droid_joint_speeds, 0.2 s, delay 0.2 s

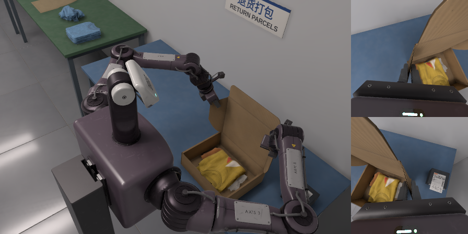R joints 82 47 -79 92 -65 -16 107, 636 -168 1104, 49 21 -85, 39 -92 0, 10. L joints 96 47 -97 90 -57 -6 107, 647 180 1105, 48 -22 -85, -43 -90 0, 8. Torso joints 844. Base. Camera -192 -499 2042, 46 54 -70, 78 -62 4

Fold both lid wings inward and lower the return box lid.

[-0.03, 0.00, 0.00, 0.11, -0.01, -0.18, 0.25, 0.87, -0.02, 0.01, 0.02, 0.10, -0.01, -0.16, 0.20, 0.88, 0.000, 0.000, 0.000, 0.00]
